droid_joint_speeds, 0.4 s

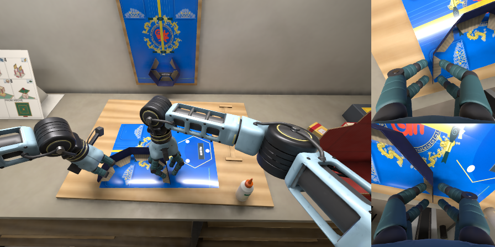R joints 72 -1 -84 72 -98 98 -34, 408 61 62, -22 -7 -97, 28 -96 0, 20, tips 19 -20 130, 19 17 130, -19 18 130, -19 -16 130. L joints 108 75 -127 126 -104 62 -57, 413 277 63, 19 -7 -98, -35 -94 0, 20, tips 19 19 130, 19 -18 130, -19 -16 130, -19 17 130. Torso joints 679. Base. Head 0 47. Camera 133 2 579, 68 0 -73, 0 -100 0

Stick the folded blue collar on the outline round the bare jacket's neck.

[0.00, 0.00, 0.00, 0.00, 0.00, 0.00, 0.00, 0.92, 0.000, 0.012, -0.002, 0.000, -0.018, -0.004, 0.000, -0.013, -0.001, 0.000, 0.015, -0.004, -0.01, 0.00, 0.00, 0.00, 0.00, 0.00, 0.00, 0.89, 0.000, -0.012, 0.004, 0.000, 0.007, 0.004, 0.000, 0.008, 0.005, 0.000, -0.005, 0.005, 0.000, 0.000, 0.000, 0.000, 0.00, 0.00]
